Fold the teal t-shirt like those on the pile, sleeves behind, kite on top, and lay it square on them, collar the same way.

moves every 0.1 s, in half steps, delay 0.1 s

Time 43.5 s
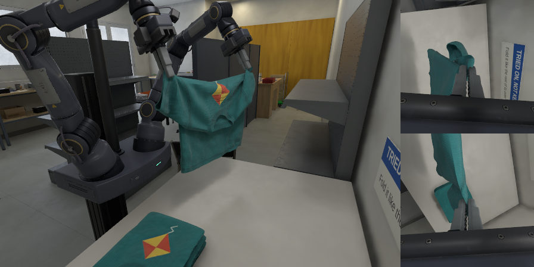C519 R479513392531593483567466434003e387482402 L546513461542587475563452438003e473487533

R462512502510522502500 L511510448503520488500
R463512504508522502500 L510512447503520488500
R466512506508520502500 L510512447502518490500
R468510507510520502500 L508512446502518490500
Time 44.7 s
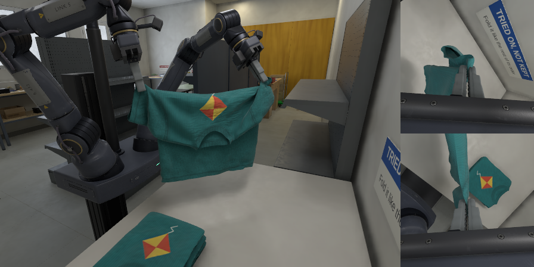C519 R460521396520597489529484406003e373484403 L551521425548580463521449417003e487493515

R483510512505520503500 L496510447502516490500
R483510512505520504500 L494510448502516490500
R483510512505520504500 L493510446503516488500
R485510513505518503500 L494510446503514488500
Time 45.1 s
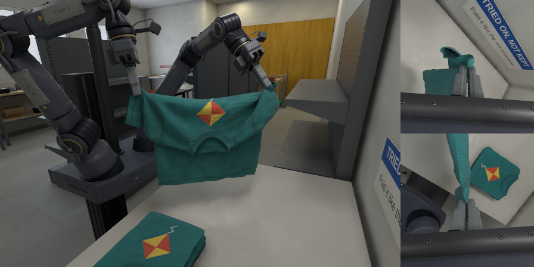C519 R457524398515598491515488402003e372485403 L551524413549577459507450414003e490496508

R485510513505520503500 L493510446502514490500
R485510513507520503500 L492510447502516490500
R485510513506520505500 L492510447503516488500
R488510512505520504500 L492510447503516488500
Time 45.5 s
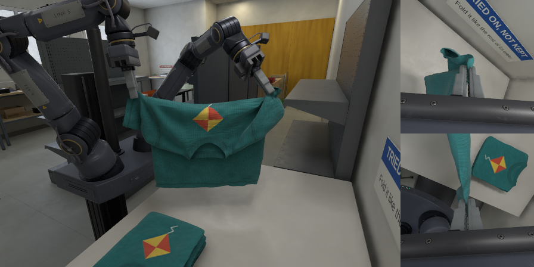C519 R453526400511599494499494400003e370485404 L549527400550574455492452413003e492499498

R490512513505520504500 L488510446503516488500
R490512511505518503500 L487508447503514488500e507522461
R493510510505518503500 L485508448503514488500e505520462
R497508512503520504500 L482510449502514490500
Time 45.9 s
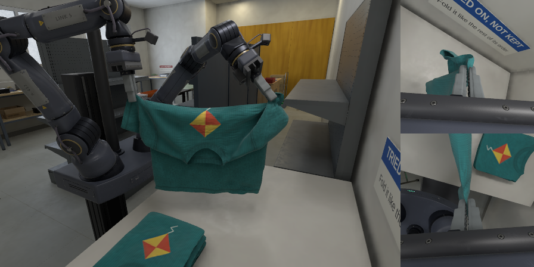C519 R452529402508600495487497401003e370485404 L547529389551571452480456413003e492502491

R498510513502520505500 L481510451502514490500
R498510513503518504500 L482510449503514488500
R497510512503518504500 L482508449502514487500
R497510512503518504500 L479508450502514487500
